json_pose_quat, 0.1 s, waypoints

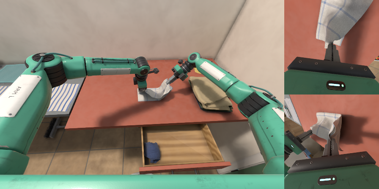R 701 -176 926, -18 68 -71, 17 -68 -71, 2. L 658 7 910, 19 3 -98, -97 -17 -19, 2. Base. Head 0 48. Camera 136 -1 1444, 66 0 -75, 0 -100 0
{"right": {"position": [0.701, -0.176, 0.926], "rotation": [0.380, -0.916, -0.116, 0.051], "gripper": 0.002}, "left": {"position": [0.658, 0.007, 0.910], "rotation": [0.071, -0.764, 0.638, -0.065], "gripper": 0.002}, "base": [0.000, 0.000, 0.000], "head": [-0.001, 0.839]}

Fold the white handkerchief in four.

{"right": {"rotation": [0.376, -0.918, -0.116, 0.049], "gripper": 0.000}, "left": {"position": [0.668, 0.008, 0.917], "rotation": [0.068, -0.768, 0.634, -0.060], "gripper": 0.000}, "head": [-0.016, 0.839]}
